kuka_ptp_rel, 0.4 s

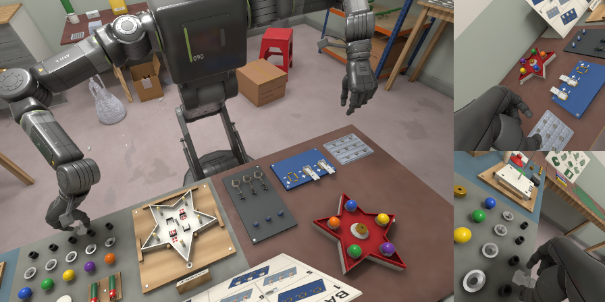R joints 60 78 -79 100 49 -92 128, 367 -549 810, 0 0 -100, -16 -99 0, 17, tips 14 24 124, 15 70 125, 6 44 75, -10 40 66, -21 39 60. L joints 114 88 -113 126 76 -53 22, 397 329 953, 0 0 -100, -94 35 0, 17, tips 15 -24 124, 15 -70 126, 6 -43 74, -10 -40 66, -21 -39 60. Torso joints 280. Base. Camera 817 -205 1420, -65 20 -74, 37 93 -8

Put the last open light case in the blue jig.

R: PTP_REL {A1 -1.07, A2 -0.60, A3 -0.41, A4 -0.80, A5 -0.56, A6 1.20, A7 0.72}
R: GRIP(17.2)
L: GRIP(16.8)
